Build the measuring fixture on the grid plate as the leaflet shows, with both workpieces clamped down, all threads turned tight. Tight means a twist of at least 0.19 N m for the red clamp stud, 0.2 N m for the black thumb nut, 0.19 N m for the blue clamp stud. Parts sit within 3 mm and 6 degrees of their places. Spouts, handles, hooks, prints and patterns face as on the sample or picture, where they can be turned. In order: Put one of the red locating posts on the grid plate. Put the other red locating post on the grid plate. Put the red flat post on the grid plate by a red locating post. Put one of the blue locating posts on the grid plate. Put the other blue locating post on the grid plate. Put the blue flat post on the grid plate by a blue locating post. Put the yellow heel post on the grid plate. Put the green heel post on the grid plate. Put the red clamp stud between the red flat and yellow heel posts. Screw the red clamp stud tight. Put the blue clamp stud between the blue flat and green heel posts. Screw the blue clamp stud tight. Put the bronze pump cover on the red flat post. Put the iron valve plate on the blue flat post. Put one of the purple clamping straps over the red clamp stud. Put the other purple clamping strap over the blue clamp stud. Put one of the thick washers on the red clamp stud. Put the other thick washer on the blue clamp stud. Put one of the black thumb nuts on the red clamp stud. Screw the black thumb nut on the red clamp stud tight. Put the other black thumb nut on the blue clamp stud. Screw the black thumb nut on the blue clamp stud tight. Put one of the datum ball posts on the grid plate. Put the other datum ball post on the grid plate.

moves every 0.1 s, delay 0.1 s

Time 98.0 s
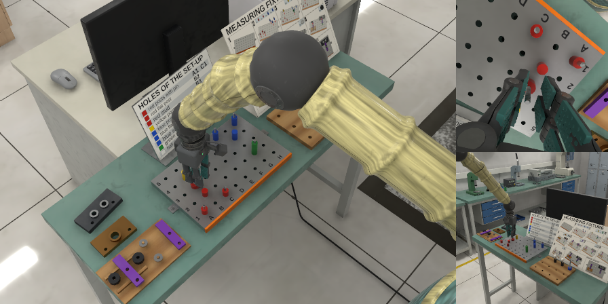C553 R465784447500600500463500407020e513634387

R499500506500442500500e523498532
R498499505500441500500e525500534
R496499505500442501500
R495499505500443501500
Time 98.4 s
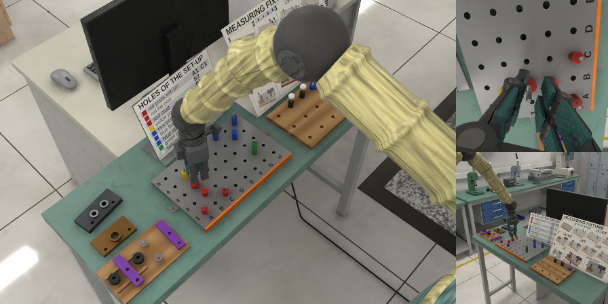C553 R465784450501600500547500412020e522633401

R495500504500442500500
R494500502500441500500
R493499500500442501500e521510527
R494499499501443501500e521510526
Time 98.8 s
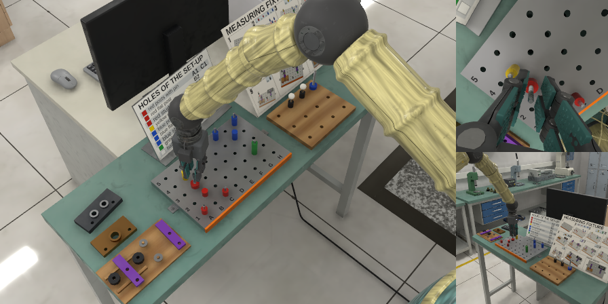C553 R462784451501600500598499481020e531636412

R495499498501442500500e520511524
R495500496500442500500
R495500495500442500500
R496499495500442500500
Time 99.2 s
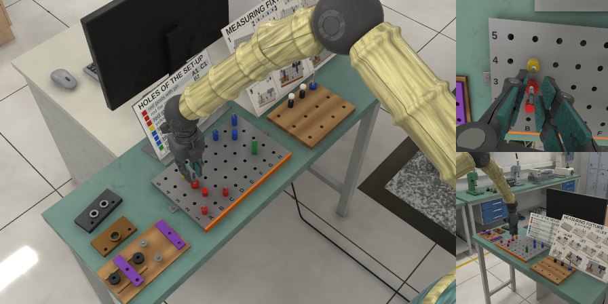C553 R460784451500600501577499564020e540641423

R498499494500442500500e519514519
R500499494500442500500e520514519
R501500494500443500500e518514517
R501499493500443501500e518513516
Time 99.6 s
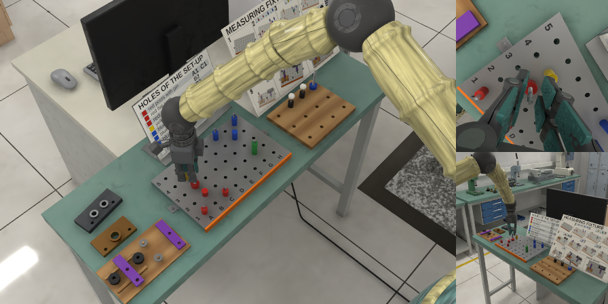C553 R459783448501600501499499600020e548647431

R503499494500444501500e517513515
R504500495500451500500e515512513
R503500497500462500480e511510510
R501500498500478500500
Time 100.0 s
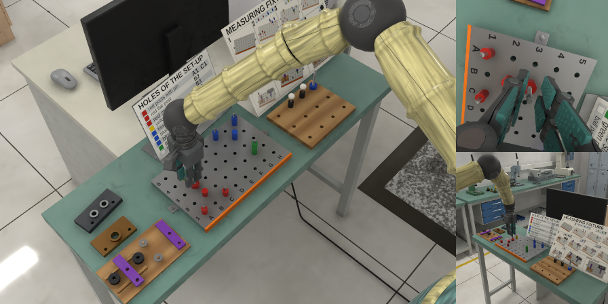C553 R460783446500600500426500567020e555652437

hold
hold
R499499500500504500500
R497500501500523500500
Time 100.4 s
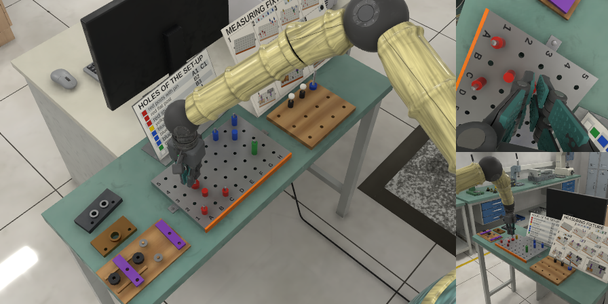C553 R461783446501600500414500551006e556654439

R496500503500544500500e489490490
R496500504500555500500e485488487
R497500505500558500500e483485484
R498500505501558500500e482485483
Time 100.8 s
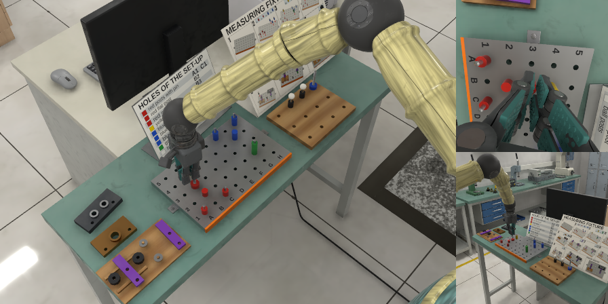C553 R459783447500600500455500589006e552650435

R499501505500559499500
R501501505500559499500
R502501504500559500500
R503501503500558500500e481486479
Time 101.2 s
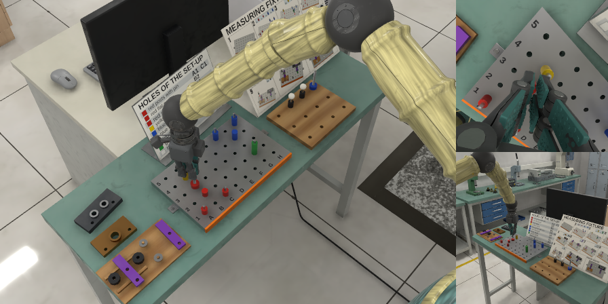C553 R459783450500600500541500591006e545644428

R504502501500559499500
R505502500500559499500e480488477
R505502498500558499500
R505502497499559500500
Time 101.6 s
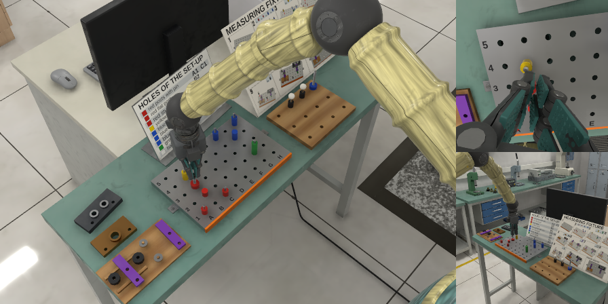C553 R461783452500600501596500527006e537638419

R504502495499559500500
R503502494500559499500
R503502493500558499500e476495471
R501502492500559500500e478497472
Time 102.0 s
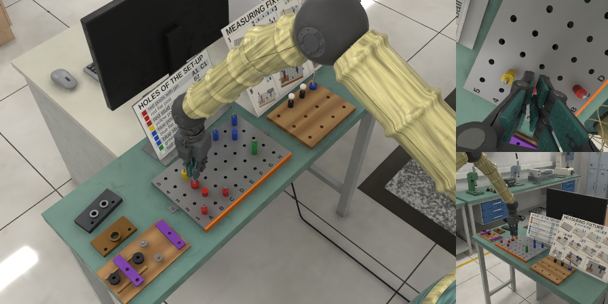C553 R464783452500600500581500442006e528634408

R501503492499559500500e477499470
R499503492499559500500e475502468
R498502492500557499500e476503468
R497502493500550499500
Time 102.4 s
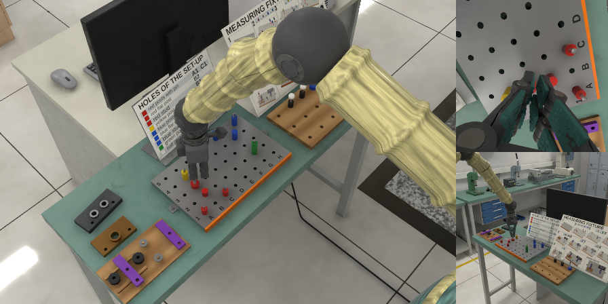C553 R466783449499600500505500400006e518632395

R497502495500540500500
R497502497500524500500
hold
hold
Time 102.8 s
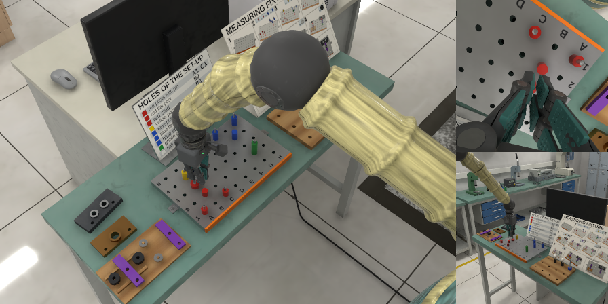C553 R465783447500600501449501414006e511634385

R498502499499500500514
hold
hold
hold
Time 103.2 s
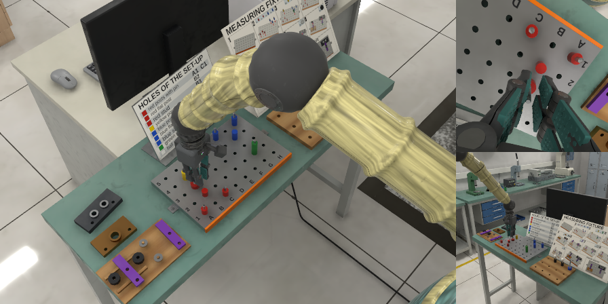C553 R464783446500600500447500415021e511634385

R502499501500497500500
R502500503500478500500
R501500505500455500500
R500500505500444501500
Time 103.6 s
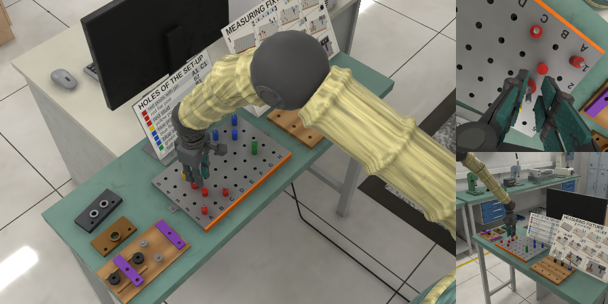C553 R465783447501600500460500408020e512634387

R499500506500442501500e524498534
R498499506500442500500e524501533
R496499505500442500500e523503531
R494500504500442501500e522505529
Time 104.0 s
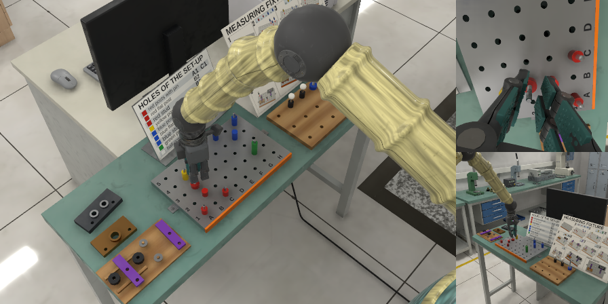C553 R465784450501600500544500410020e522633401

R494499504500442501500e521506528
R495499502501441500500e521508527
R494499501501442500500
R494500499500442500500
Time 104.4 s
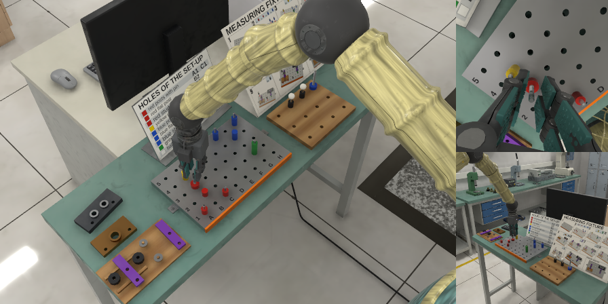C553 R462783451500600501598500478020e532636413

R494499498500442500500
R495500496500442500500
R495499495500442500500e520514523
R496499495500443500500e520514522
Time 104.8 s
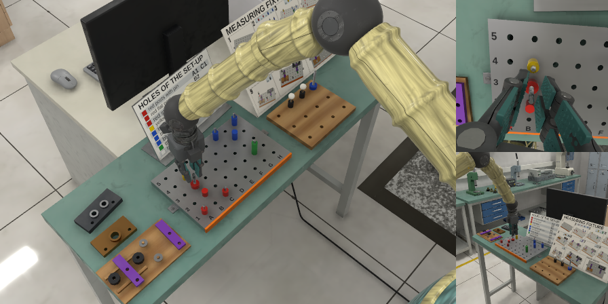C553 R460784451501600501578499563020e540641423

R498500495500442501500e519514520
R499500494500442501500e518514518
R501499493500443500500e518514517
R502499493501443500500e517514516
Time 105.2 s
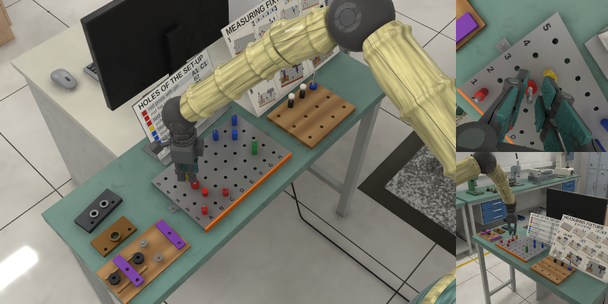C553 R459783449500600501501499600020e548647431

R503500494501444500500
R503500495500451500500
R503499497500460500480
R502500498500476500500
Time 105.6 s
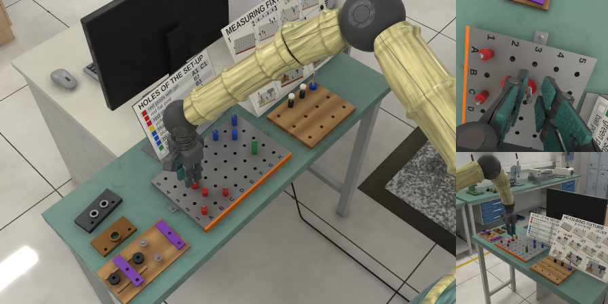C553 R460783446500600501427500569020e555652437

hold
R499500499500499500500
R499500500500502500500
R497500501500521500500e496498497
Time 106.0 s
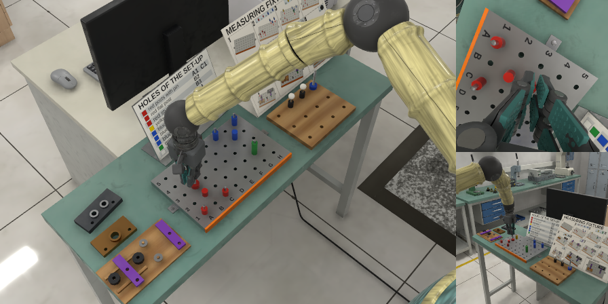C553 R461783446501600501414500551006e556653438

R496500503500543500500
R496500504500554500500
R496501505500557500500e485487486
R498501505500557500500e484488486
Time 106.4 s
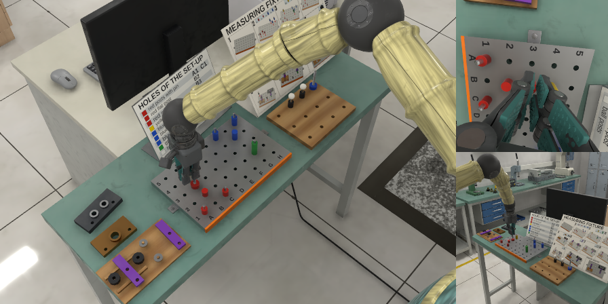C553 R459783447500600500453500588006e552650435

R499501505500557500500e483486483
R501501504500558500500e481485481
R502502504500558500500e480486480
R503502503500558499500e481487480
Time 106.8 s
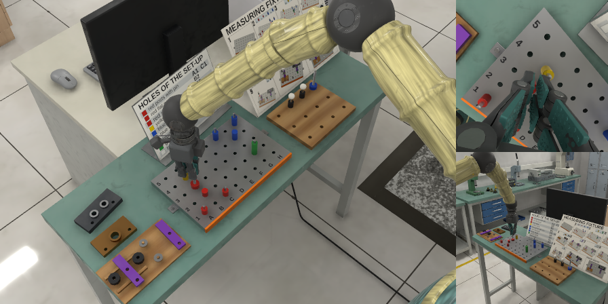C553 R459783450500600500538500592006e545644429

R504502502500559499500
R504502500500558500500
R504502498500558500500
R504502497500559499500e479490475
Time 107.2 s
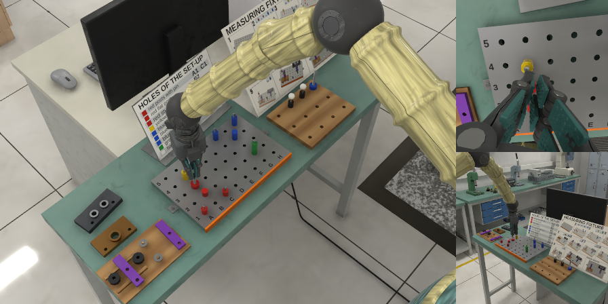C553 R461783452500600500596500529006e538638420

R504503496499559499500e479492475
R504503494499559500500e478493473
R503503493500559500500e477494471
R501503492500559499500e476496469
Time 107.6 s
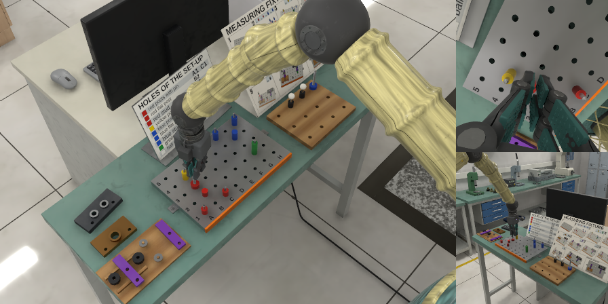C553 R464783452500600500583500444006e529634409

R500503492500559499500
R499503492500558500500
R498503492500557500500
R497503493500551500500
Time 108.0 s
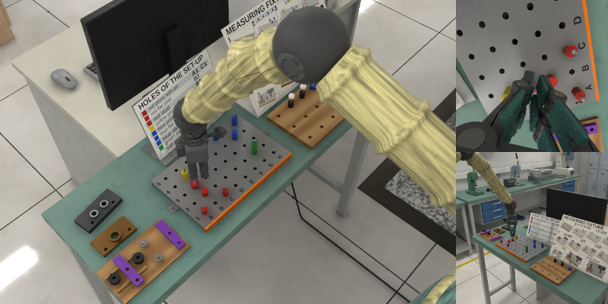C553 R466783449500600501508501400006e519632395

R497503494500541500500e484505478
R497503496499525500500
R498503498499509500500
hold
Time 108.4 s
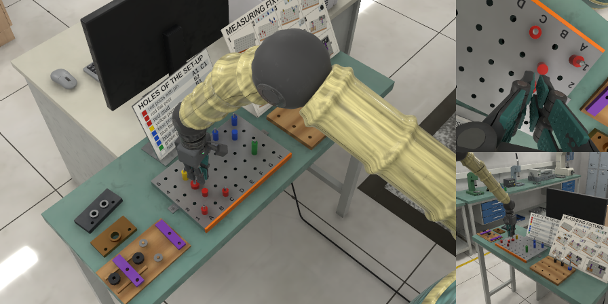C553 R465783447500600501449501414006e512633386

hold
R498503499500499500514
hold
hold
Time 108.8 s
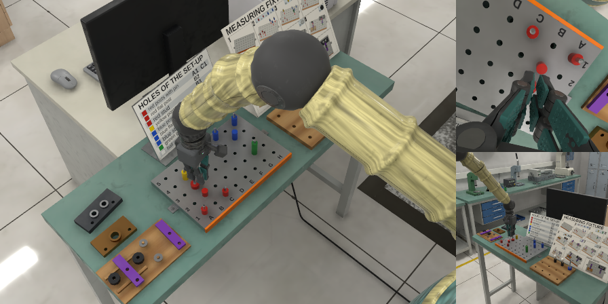C553 R465783447500600501447501415007e512633385

hold
R502499501500491500500
R503499504500469500500
R502500506500450500500
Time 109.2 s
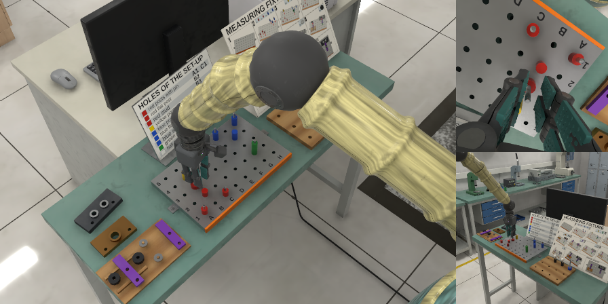C553 R464784447500600501453501412020e512634386

R499500506500443500500
R497500505500442500500e523500533
R496499504500441500500
R496499505500441500500
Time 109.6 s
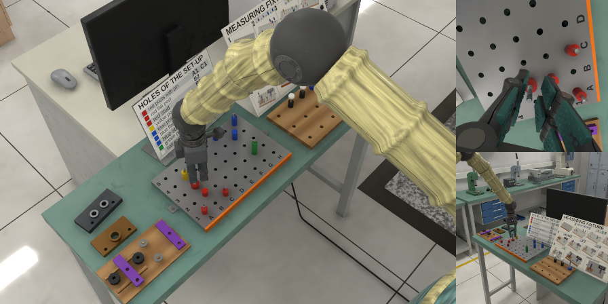C553 R465784449500600501532500405020e521633399

R495500505500443500500
R494500503500443500500e523508529
R494499501500442500500
R494499500500441501500
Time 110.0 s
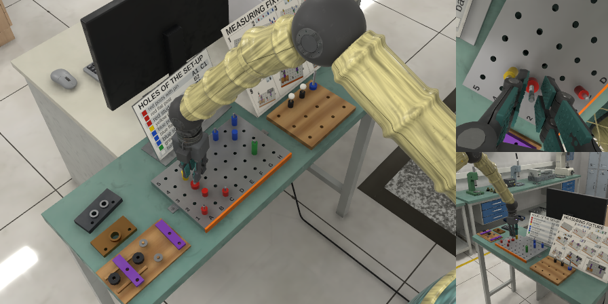C553 R462784451501600501594500465020e530635411

R494499499500443500500
R494499498500443500500
R495500496500442500500e520514523
R496499495500442500500e520514522
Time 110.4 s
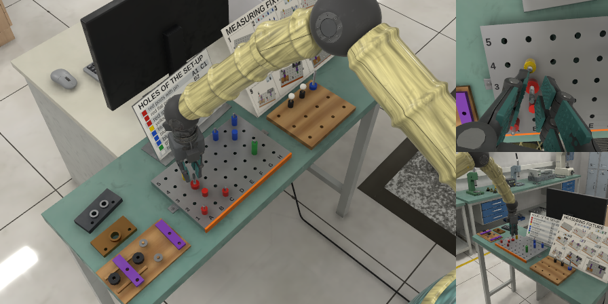C553 R460784451501600501586499551020e539640422

R498499494500443500500e518514520
R498499494500442501500e518514519
R499500493500442501500e518513517
R501500493500442500500e517514516
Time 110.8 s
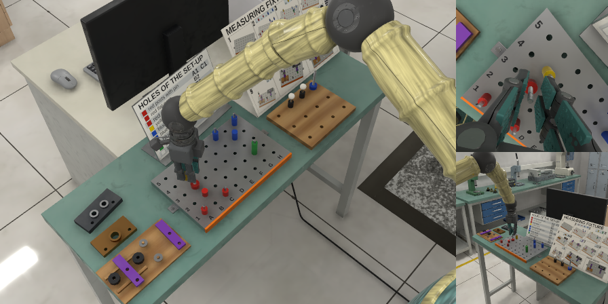C553 R459783449500600501514499599020e547646431

R503499494501442500500e518514516
R503500495501446500500
R503500496500454500500
R502500497500467500480
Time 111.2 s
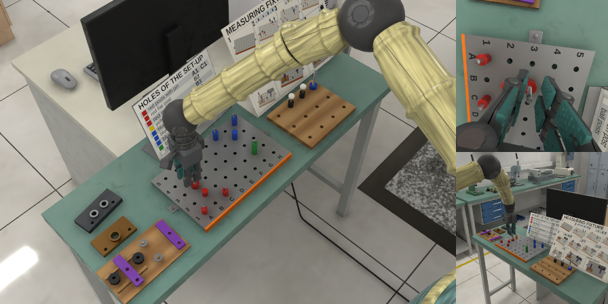C553 R460783446500600501434499575020e554652437

R502500498500483500500
hold
hold
R498499500500509500500e500500500
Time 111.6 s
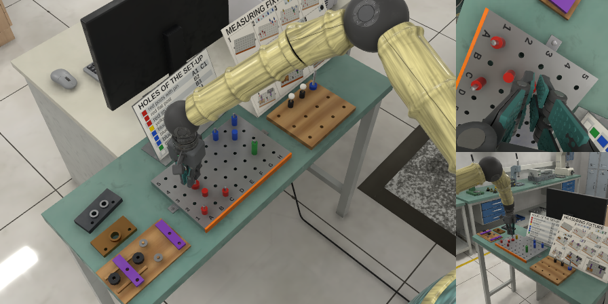C553 R461783446501600501414500551006e556654439

R497499502500530500500
R495500504500549500500
R496500504500556500500e484487486
R497500505500557500500e485487486
